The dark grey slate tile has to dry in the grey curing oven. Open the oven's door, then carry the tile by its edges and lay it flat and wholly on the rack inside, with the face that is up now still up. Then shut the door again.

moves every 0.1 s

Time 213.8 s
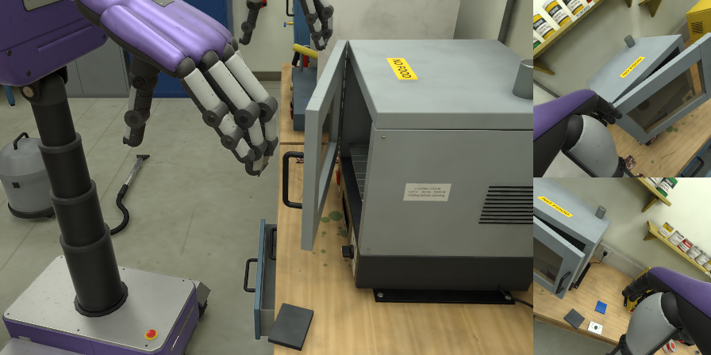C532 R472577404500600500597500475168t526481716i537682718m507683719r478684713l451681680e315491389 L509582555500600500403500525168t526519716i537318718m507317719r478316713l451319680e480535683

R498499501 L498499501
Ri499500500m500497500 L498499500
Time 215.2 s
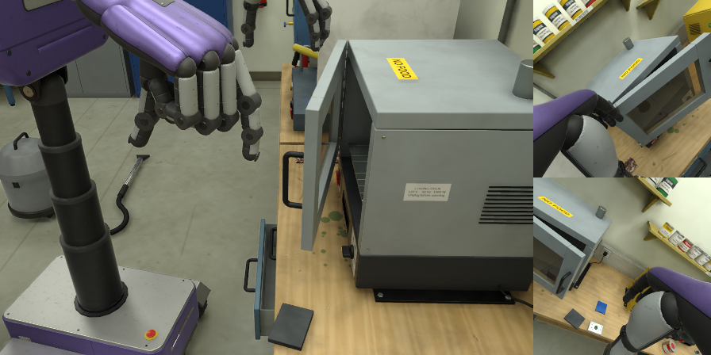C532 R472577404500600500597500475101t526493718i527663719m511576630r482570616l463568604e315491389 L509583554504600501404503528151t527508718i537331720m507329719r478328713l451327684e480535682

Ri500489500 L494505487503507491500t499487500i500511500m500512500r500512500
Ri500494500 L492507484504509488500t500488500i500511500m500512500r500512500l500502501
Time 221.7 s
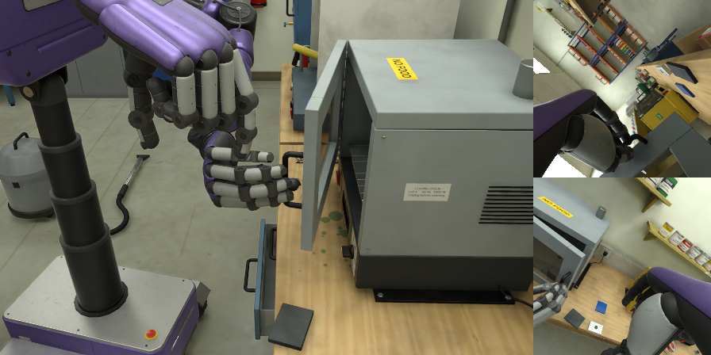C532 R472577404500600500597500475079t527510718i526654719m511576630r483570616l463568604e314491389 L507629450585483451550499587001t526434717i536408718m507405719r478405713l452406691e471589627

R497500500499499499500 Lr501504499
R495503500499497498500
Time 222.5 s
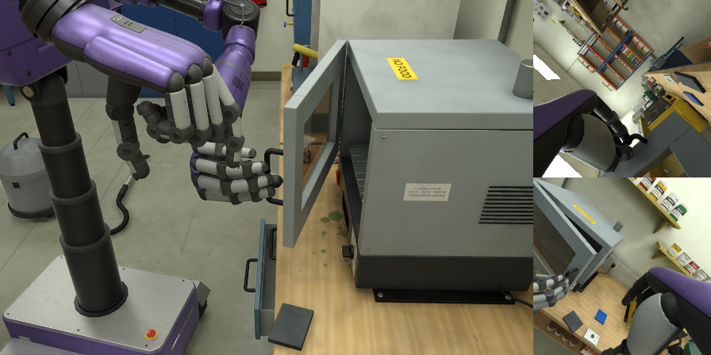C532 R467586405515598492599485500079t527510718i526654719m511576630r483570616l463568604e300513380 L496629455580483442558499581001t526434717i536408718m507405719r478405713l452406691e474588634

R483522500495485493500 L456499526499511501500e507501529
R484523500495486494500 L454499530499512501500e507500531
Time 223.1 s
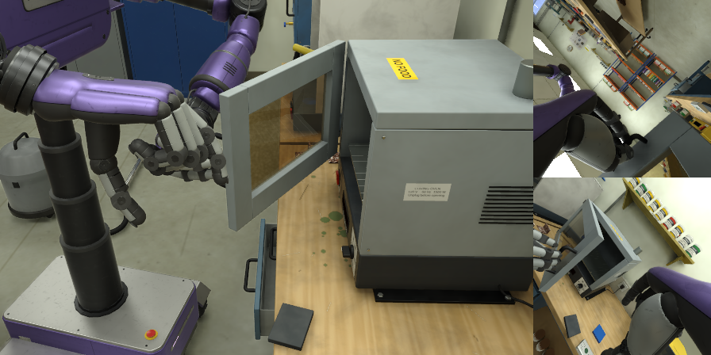C532 R462602405537592486588470536079t527510718i526654719m511576630r483570616l463568604e288567374 L467629474562483424577499563001t527434717i536408718m507405719r478405713l452406691e479584657

R493532506493486494500 L462500541499510500500e502498533
R496533507492486494500 L464500542499509500500e502495533
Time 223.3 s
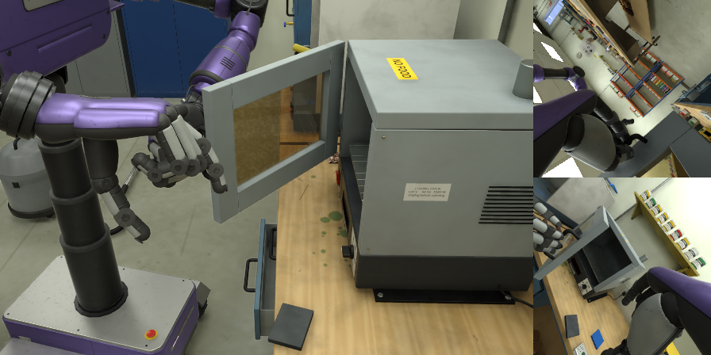C532 R462608406544589485582468547079t527510718i526654719m511576630r483570616l463568604e286579376 L459629483556483419582499557001t527434717i536408718m507405719r478405713l452406691e480583665

R500535508492486494500e504483496 L467500543499509501500e501494534
R503536509491487494500e509485495 L469500545499509501500e501490535
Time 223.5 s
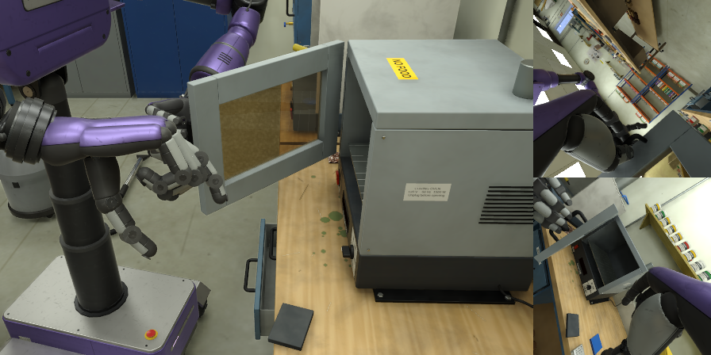C532 R463616407550585483575467557079t527510718i526654719m511576630r483570616l463568604e284583378 L452629492550483415586499551001t527434718i536409718m507406719r479406713l452406691e480581673

R506537508491487493500e512494496 L472500546499508501500t502475491i500508497m500506498r500504498e501486533
R507539506491488493500e516506498 L474500546500507501500
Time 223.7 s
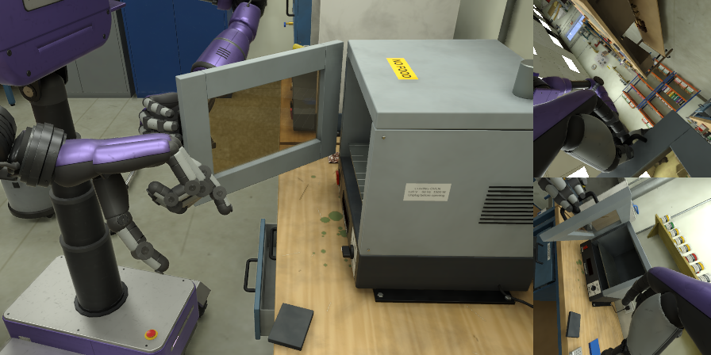C532 R466624408556581482567468567079t527510718i526654719m511576630r483570616l463568604e284585378 L446629503544482412589499545001t527434718i536409718m507406719r478406713l452406691e480578681

R509540504490490493500e520516500 L477500547500507501500
R515543506489490493500e526529502 L479500549500507501500t502474491i499507497r501503499e495489538
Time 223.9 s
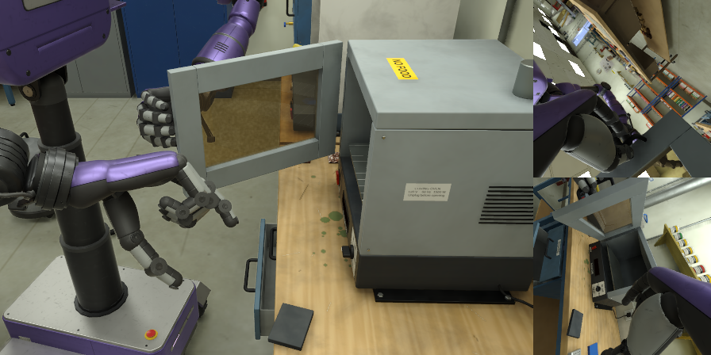C532 R469633409561577480560471574079t527510718i526654719m511576630r483570616l463568604e285586378 L441629513539483410592499540000t527434718i537409718m507406719r478406712l452406691e479573689

R520543509488490492500e531550509 L481500551500507501500e491496546
R523542510488491491500e532567517 L484500553499506501500e487499550
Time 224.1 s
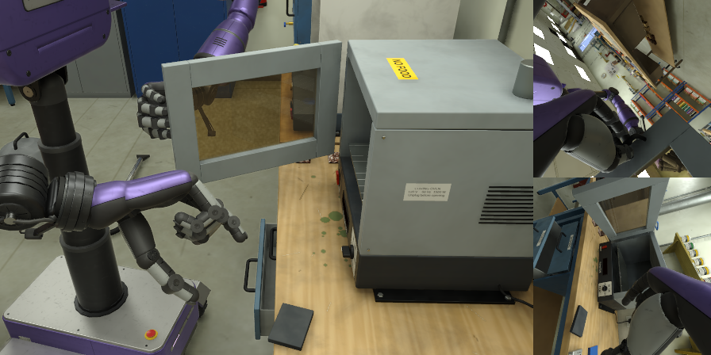C532 R475643410566572478553476582079t527510718i526654719m511576630r483570616l463568604e290592379 L437629524534483408594499535000t527434718i536409718m507406719r479406712l452406691e477572700

R524541511489491491500e533570522 L486500553499506501500r500502499e485496549
R526542511490492492500e535565524 L489500553500505501500e481497551
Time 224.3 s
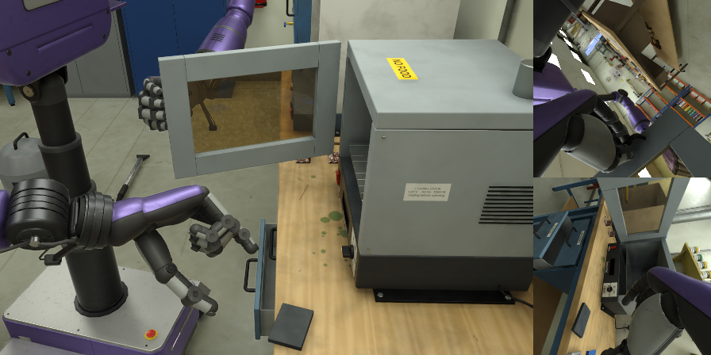C532 R481652412572565476546481587079t527510718i526654719m511576630r483570616l463568604e294604382 L434629536530482406595499531000t527434718i536410718m507406719r479406712l452406691e473572712

R528542511490494492500 L492500552500505501500t501474491i500506498e480494548
R529541511489495492500 L494500553500504501500r500501500
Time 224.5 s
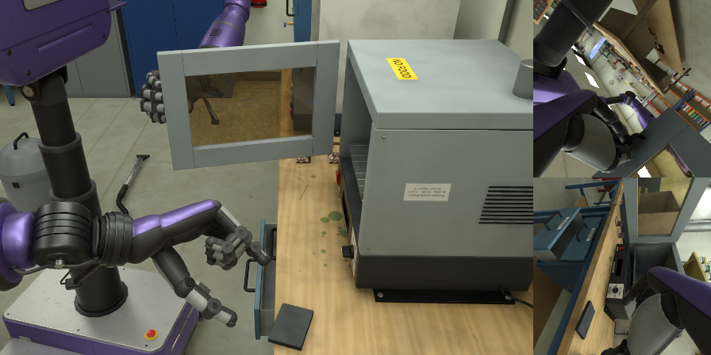C532 R487661414576560475540486590079t527510718i526654719m511576630r483570616l463568604e299615387 L433629547526482405596499527000t527434718i536410718m507407719r478406711l452406691e468570724

R528537511490496493500 L497500549500504501500
R525532509491497494500 L498500541500503501500e486486525
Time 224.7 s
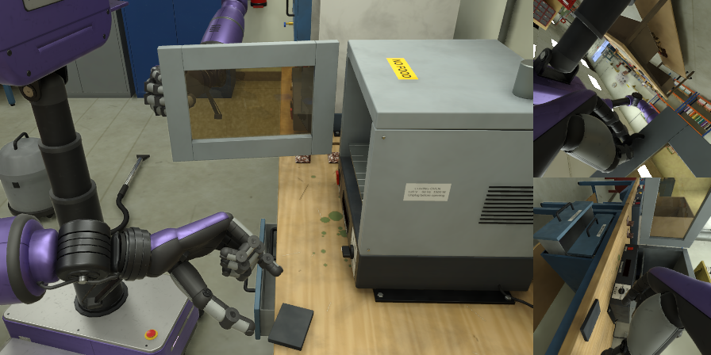C532 R494669416580553473537492593079t527510718i526654719m511576630r483570616l463568604e305624391 L433629559524483404597499524000t526434717i537410718m507407719r478406712l452406691e464565732

R521525507493498496500 L499500531500502501500t503475491i499508497e486497522
R514517507495498497500 L498500523e491499513
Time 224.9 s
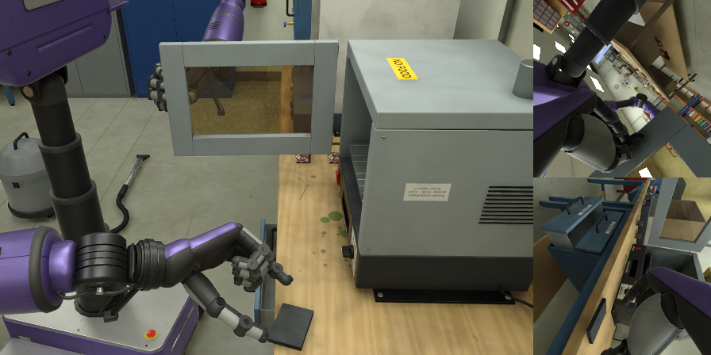C532 R500676417582549471535496594079t527510718i526654719m511576630r483570616l463568604e309629395 L433629566522483404597499522000t526434717i537410718m507407719r478405712l452406691e460563739

R508508505498499498500 L497500514e497499504
R503502501 L496500505500500501500m501504498e502500497
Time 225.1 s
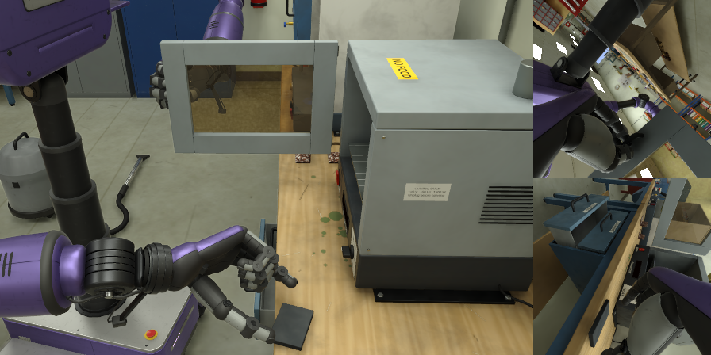C532 R502678418583547471534498594079t527510718i526654719m511576630r483570616l463568604e310632397 L433629569522483404598499522000t526434717i536411717m507407719r478405712l452406691e458562741

L496500501e504502494
hold
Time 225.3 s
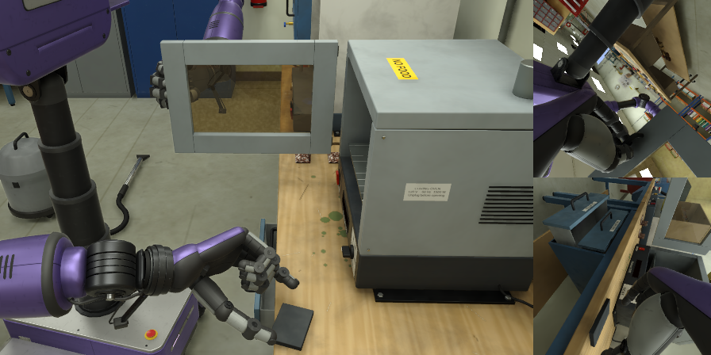C532 R502678418584547471534498594079t527510718i526654719m511576630r483570616l463568604e311632397 L433629569521483404598499522000t526434717i536411718m507407719r478405712l452406691e458562741

hold
hold
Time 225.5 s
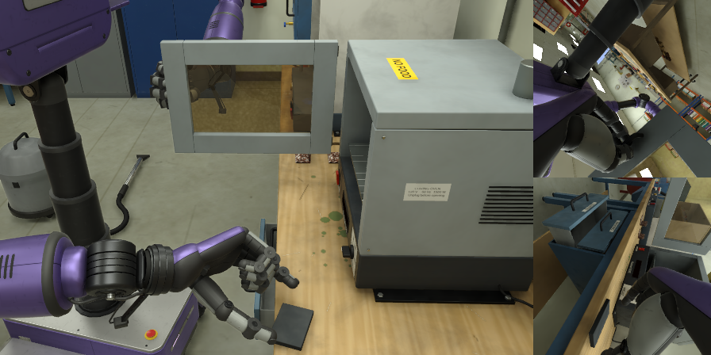C532 R502678418583547471534498594079t527510718i526654719m511576630r483570616l463568604e311632397 L433629569521482404598499522000t526434717i536411718m507407719r478405712l452406691e458562741

L496500501500500501500
R499498500
hold
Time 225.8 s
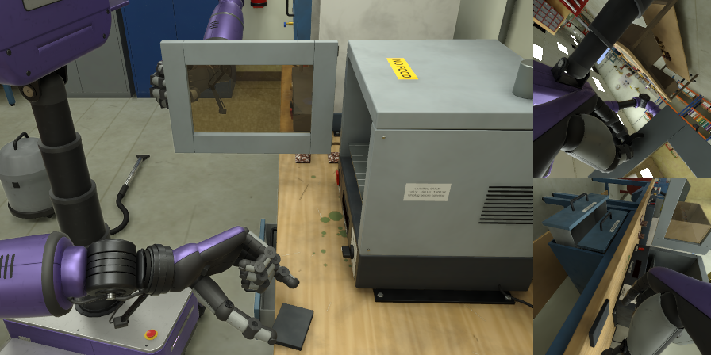C532 R502678418583547471534497594079t527510718i526654719m511576630r483570616l463568604e311632397 L433629569521482404598499522000t526434717i536411718m507407719r478405712l452406691e458562741

hold
hold
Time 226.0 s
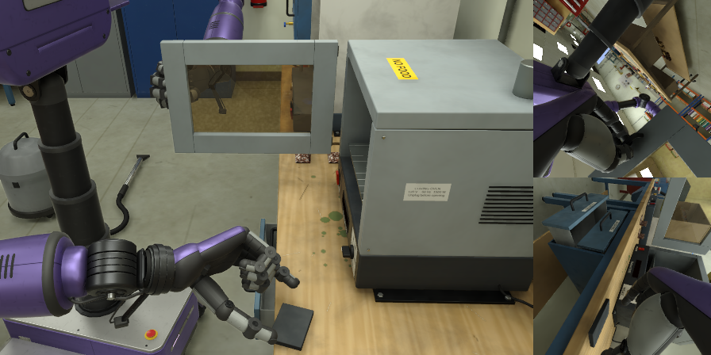C532 R502678418583547471534497594079t527510718i526654719m511576630r483570616l463568604e311632397 L433629569521482404598499522000t526434717i536411718m507407719r478405712l452406691e458562741

R501502500
R504506499499499500500
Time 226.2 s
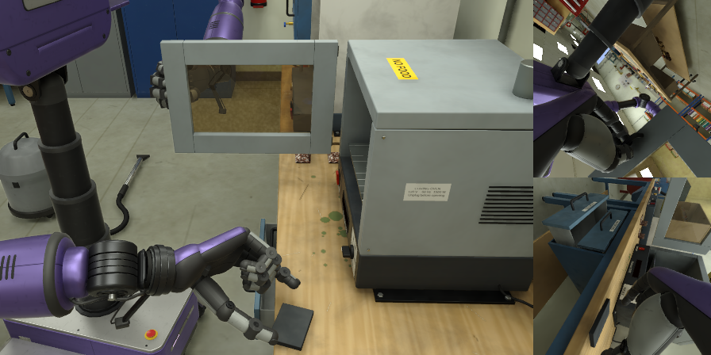C532 R503679418583547471534498594079t527510718i526654719m511576630r483570616l463568604e311632397 L433629569521482404598499522000t526434717i536411718m507407719r478405712l452406691e458562741

R507513498
R508516497
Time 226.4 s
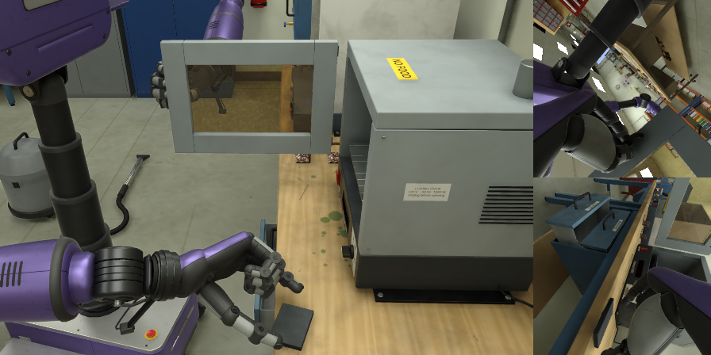C532 R505682418584547472533498594079t527510718i526654719m511576630r483570616l463568604e314634399 L433629569521482404598499522000t526434717i536411718m507407719r478405712l452406691e458562741

R505517498
R501515499500500499500 Li499507497
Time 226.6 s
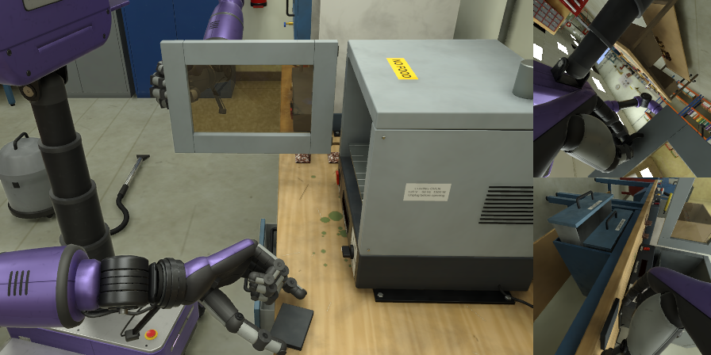C532 R507686417584547472533498595079t527510718i526654719m511576630r483570616l463568604e315636401 L433629569521482404598499522000t526434717i536411718m507407719r478405712l452406691e458562741

R499513499 Lr501503499
R498510501500500500500
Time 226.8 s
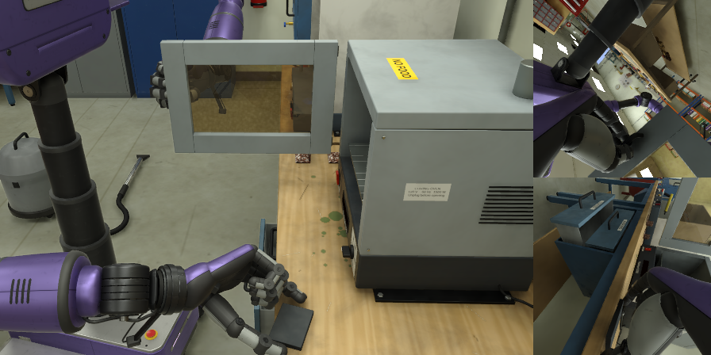C532 R507689417584546472532498595078t524510718i526654719m511576630r483570616l463568604e316638402 L433629569521482404598499522000t526434717i536411717m507407719r478405712l452406691e458562741

R498505500
hold
